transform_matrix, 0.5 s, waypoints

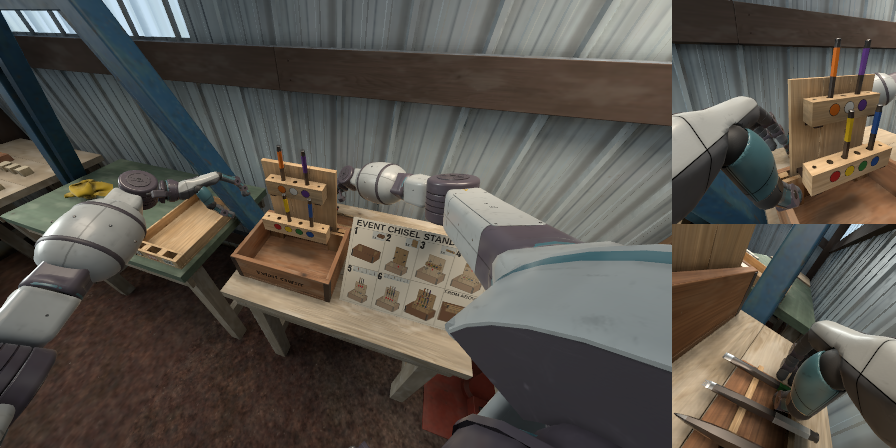R 867 -404 37, 15 11 -98, 76 62 19, 18, tips 21 39 153, 30 77 155, 6 78 154. L 810 -77 259, -30 -56 -77, -53 77 -36, 69, tips 21 -13 153, 30 -102 154, 6 -103 154. Base. Head -32 44. Camera 122 -44 735, 61 -38 -69, -53 -85 0
right matrix: -0.631 0.761 0.152 0.867 0.776 0.621 0.112 -0.404 -0.009 0.188 -0.982 0.037; gripper: 0.018; thumb: 0.021 0.039 0.153; index: 0.030 0.077 0.155; middle: 0.006 0.078 0.154
left matrix: -0.796 -0.529 -0.296 0.810 -0.303 0.770 -0.561 -0.077 0.525 -0.357 -0.773 0.259; gripper: 0.069; thumb: 0.021 -0.013 0.153; index: 0.030 -0.102 0.154; middle: 0.006 -0.103 0.154
base: 0.000 0.000 0.000
head: -0.560 0.766

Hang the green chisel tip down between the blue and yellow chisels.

right matrix: -0.630 0.761 0.152 0.869 0.776 0.620 0.112 -0.404 -0.009 0.188 -0.982 0.033; thumb: 0.021 0.040 0.153; index: 0.030 0.076 0.154; middle: 0.006 0.077 0.154
left gripper: 0.070
